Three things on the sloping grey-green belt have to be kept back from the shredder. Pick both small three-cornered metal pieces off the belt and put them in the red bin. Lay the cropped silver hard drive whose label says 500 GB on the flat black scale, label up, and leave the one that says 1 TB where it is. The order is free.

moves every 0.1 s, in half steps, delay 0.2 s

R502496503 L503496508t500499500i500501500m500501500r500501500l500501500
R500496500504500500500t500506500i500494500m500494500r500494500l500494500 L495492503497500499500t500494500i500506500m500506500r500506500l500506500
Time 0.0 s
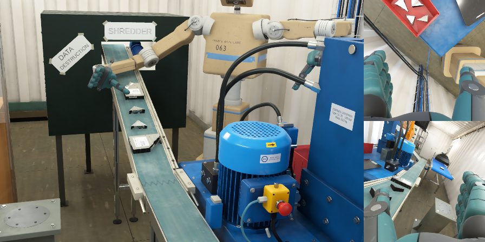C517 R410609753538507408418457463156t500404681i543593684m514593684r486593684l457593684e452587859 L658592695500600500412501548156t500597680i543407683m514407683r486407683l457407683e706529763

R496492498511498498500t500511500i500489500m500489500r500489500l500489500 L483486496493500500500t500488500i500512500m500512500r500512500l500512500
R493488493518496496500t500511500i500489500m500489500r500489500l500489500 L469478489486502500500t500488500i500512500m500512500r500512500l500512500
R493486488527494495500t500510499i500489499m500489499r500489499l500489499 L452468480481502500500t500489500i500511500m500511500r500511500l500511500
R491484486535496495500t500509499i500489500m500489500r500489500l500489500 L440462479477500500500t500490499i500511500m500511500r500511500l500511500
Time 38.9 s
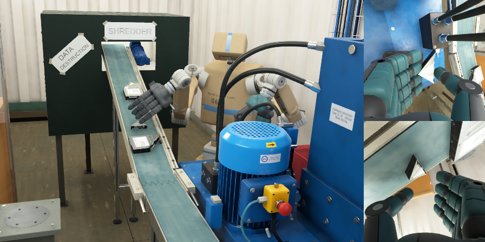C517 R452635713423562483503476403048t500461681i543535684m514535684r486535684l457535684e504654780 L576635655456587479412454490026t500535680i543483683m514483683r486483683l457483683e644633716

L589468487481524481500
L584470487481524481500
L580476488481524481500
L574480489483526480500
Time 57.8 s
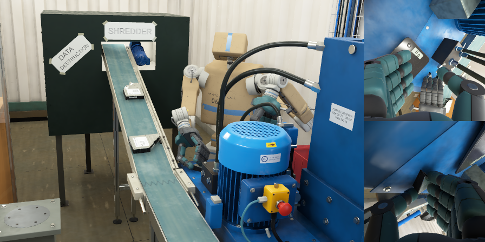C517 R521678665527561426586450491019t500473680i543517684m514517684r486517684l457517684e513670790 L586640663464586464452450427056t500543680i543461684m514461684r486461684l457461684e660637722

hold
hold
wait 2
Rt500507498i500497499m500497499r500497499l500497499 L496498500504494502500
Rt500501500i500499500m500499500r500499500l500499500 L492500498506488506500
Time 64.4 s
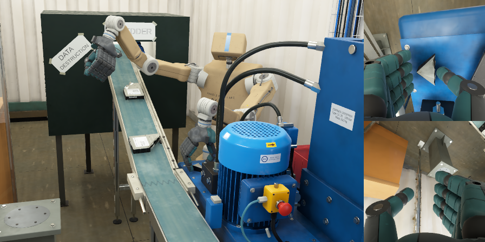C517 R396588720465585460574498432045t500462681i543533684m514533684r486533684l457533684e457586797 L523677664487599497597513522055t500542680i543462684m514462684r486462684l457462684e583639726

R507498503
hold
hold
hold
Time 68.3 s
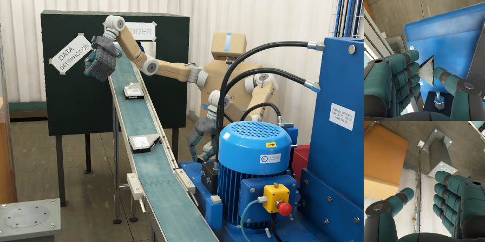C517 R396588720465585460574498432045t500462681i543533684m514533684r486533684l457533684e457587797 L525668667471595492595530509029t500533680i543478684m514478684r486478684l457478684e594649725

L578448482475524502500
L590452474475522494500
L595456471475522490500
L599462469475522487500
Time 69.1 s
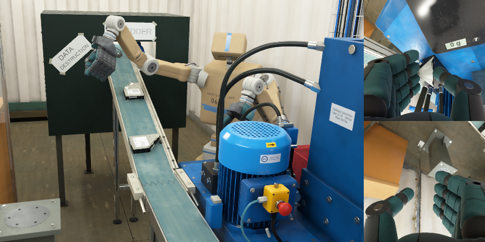C517 R396588720465585460574498432045t500462681i543533684m514533684r486533684l457533684e457587797 L559646659463588470589524460029t500533680i543478684m514478684r486478684l457478684e627646718

L599468473484518479500
L600468475486518478500
L600470475489518479500
L601474477491518478500
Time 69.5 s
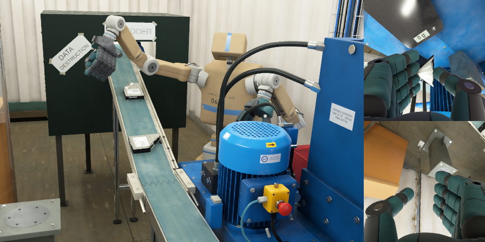C517 R396588720465585460574498432045t500462681i543533684m514533684r486533684l457533684e457587797 L581639652471588463584505446029t500533680i543478684m514478684r486478684l457478684e644638717

L603478480492518476500
L604482484494518475500
L603484487497520476500
L604488489501520476500
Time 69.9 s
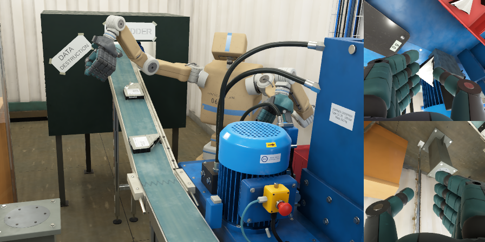C517 R396588720465585460574498432045t500462681i543533684m514533684r486533684l457533684e457587797 L601635647479590461576489435029t500533680i543478684m514478684r486478684l457478684e658630719

L606496492503520475500
L606504495505522473500
L603512499506522472500
L590530500508522476500
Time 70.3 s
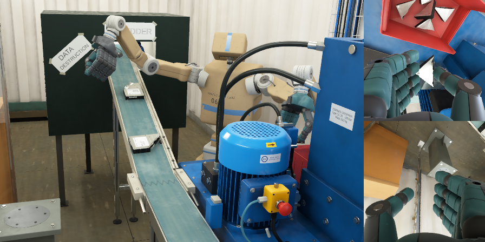C517 R397588720465585460574498432045t500462681i543533684m514533684r486533684l457533684e457587797 L627633643491593463559475423029t500533680i543478684m514478684r486478684l457478684e668622723

L574552501511524476500
L549574500511522479500
L527586497510520482500
L509576499507514489500
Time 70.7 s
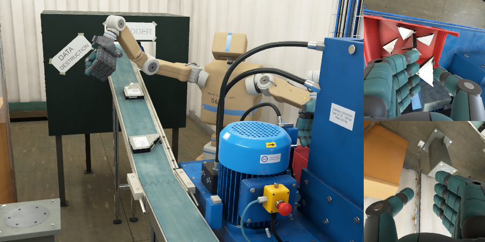C517 R397588720465585460574498432045t500462681i543533684m514533684r486533684l457533684e457587797 L648640642502596471538472412029t500533680i543478684m514478684r486478684l457478684e674621726

L501556502503508493500
L497536502501506494500
L498522504500504496500
L498508504
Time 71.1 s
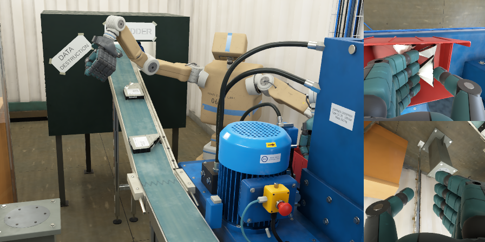C517 R396588720465585460574498432045t500462681i543533684m514533684r486533684l457533684e457587797 L651656641507597476526475407029t500533680i543478684m514478684r486478684l457478684e673629727

L499500503
L499496503
hold
Lt500492499i500503499m500504499r500504499l500503499
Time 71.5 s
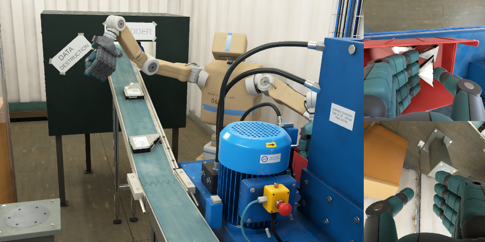C517 R396588720465585460574498432045t500462681i543533684m514533684r486533684l457533684e457587797 L651661640509597476523474406029t500533680i543478684m514478684r486478684l457478684e673631728

Lt500497500i500501500m500501500r500501500l500501500
Lt500501500i500499500m500499500r500499500l500499500
Lt500501500i500498500m500498500r500498500l500498500
Lt500502500i500498500m500498500r500498500l500498500
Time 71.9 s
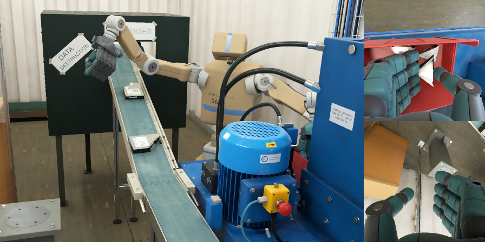C517 R396588720465585460574498432045t500462681i543533684m514533684r486533684l457533684e457587797 L651661640509597476523474406030t500534680i543478684m514478684r486478684l457478684e673631728

Lt500502500i500497500m500497500r500497500l500497500
Lt500508500i500488500m500488500r500488500l500488500
Lt500514500i500485500m500485500r500485500l500485500
Lt500518500i500480500m500480500r500480500l500480500
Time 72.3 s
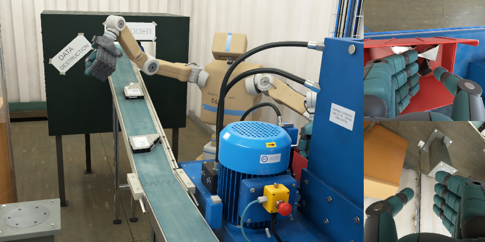C517 R396588720465585460574498432045t500462681i543533684m514533684r486533684l457533684e457587797 L651661640509597476523474406034t500535680i543475684m514475684r486475684l457475684e673631728

Lt500521500i500482500m500482500r500482500l500482500
Lt500522500i500480500m500480500r500480500l500480500
Lt500522500i500480500m500480500r500480500l500480500
Lt500522499i500479499m500479499r500479499l500479499
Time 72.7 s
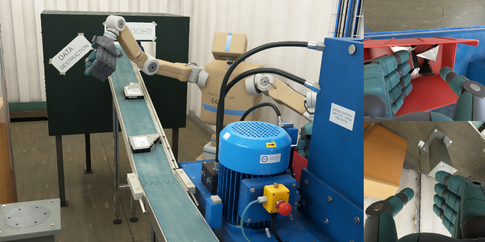C517 R396588720465585460574498432045t500462681i543533684m514533684r486533684l457533684e457587797 L651661640509597476523474406072t500552681i543454684m514454684r486454684l457454684e673631728

Lt500520499i500480499m500480499r500480499l500480499
hold
Lt500508500
Lt500502500i500497500m500497500r500497500l500497500
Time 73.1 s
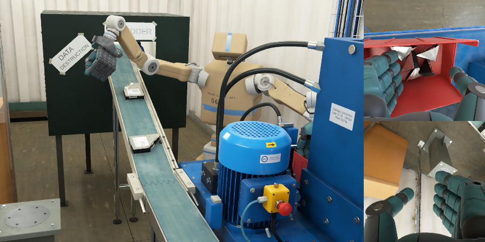C517 R396588720465585460574498432045t500462681i543533684m514533684r486533684l457533684e457587797 L651661640509597476523474406112t500571681i543434684m514434684r486434684l457434684e673631728

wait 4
L500494504
hold
R500498504
L499492503
L500480504500504500500
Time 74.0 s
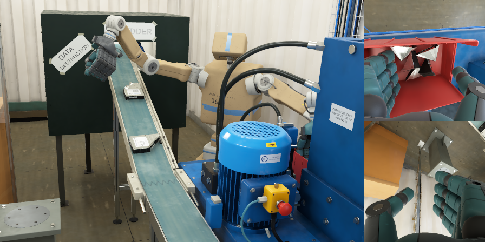C517 R396588720465585460574498432045t500462681i543533684m514533684r486533684l457533684e457587797 L651661641509597476523474406127t500578680i543426683m514426683r486426683l457426683e673631728

L500468507498506501500
L497452511494510501500
L494436513494516501500
L478424518492524503500
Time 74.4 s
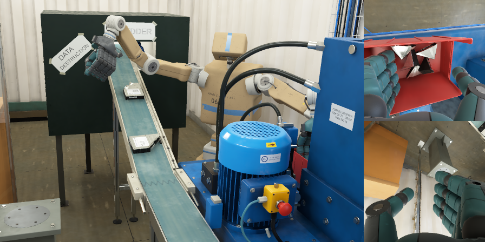C517 R396588720465585460574498432045t500462681i543533684m514533684r486533684l457533684e457586797 L651657641508596475520473406127t500578680i543426683m514426683r486426683l457426683e673629727

L460418523490532504500
L439430527490536504500
L420446527492536505500
L408462527492536505500
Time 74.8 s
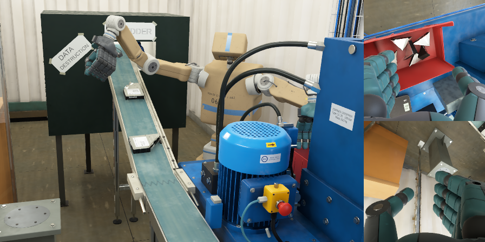C517 R396588720465585460574498432045t500462681i543533684m514533684r486533684l457533684e457586797 L644641645500595467501467405127t500578680i543426683m514426683r486426683l457426683e678622729

L401472527492536505500
L399478528492534505500
L398482529493534507500
L397484527491534508500
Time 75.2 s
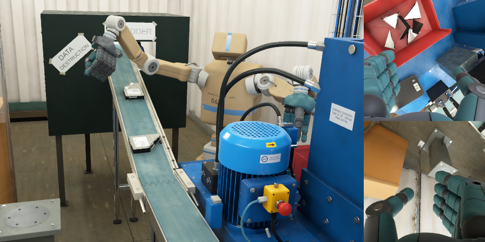C517 R396588720465585460574498432045t500462681i543533684m514533684r486533684l457533684e457586797 L623634650488592463477461411127t500578680i543426683m514426683r486426683l457426683e674622727

L397486527490534506500
L397490527490532506500
L396492525488532507500
L397492524488532507500
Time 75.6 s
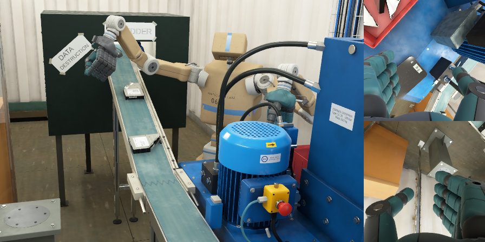C517 R396588720465585460574498432045t500462681i543533684m514533684r486533684l457533684e457586797 L600631655475589461457454423127t500578680i543426683m514426683r486426683l457426683e665627722

L397494524490532506500
L397494524488532507500
L396496523487532506500
L396496523487532506500
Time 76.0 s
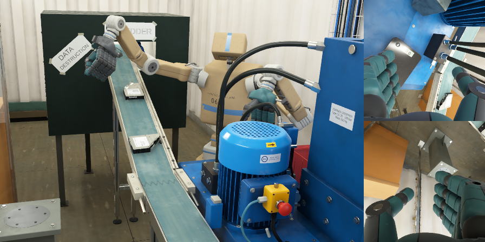C517 R396588720465585460574498432045t500462681i543533684m514533684r486533684l457533684e457586797 L580630660463585461444447437127t500578680i543426683m514426683r486426683l457426683e651634718

L395498521489530505500
L397498520488530503500
L397498520485532502500
L396498518485532502500
